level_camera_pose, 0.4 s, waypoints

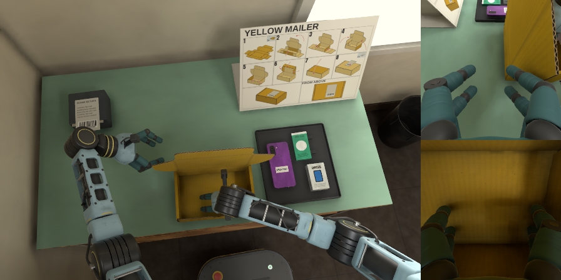R 58 1088 162, -2 99 15, 100 0 9, 112, tips 18 -66 131, 19 66 131, -19 68 130, -19 -67 131. L -147 969 289, 76 65 9, 12 0 -99, 43, tips 18 30 131, 19 -30 131, -19 -30 131, -19 30 131. Base. Camera 1104, 1 95 32, 100 -1 0
R515772290498599515600500509112t500500500i500500500m500500500r500500500 L463742322576565509512500401043t500500500i500500500m500500500r500500500 B500500500

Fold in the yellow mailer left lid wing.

R515774290498599516600500509112m500494503r500503501 L464742322576565510513500401043t500501499m500499500
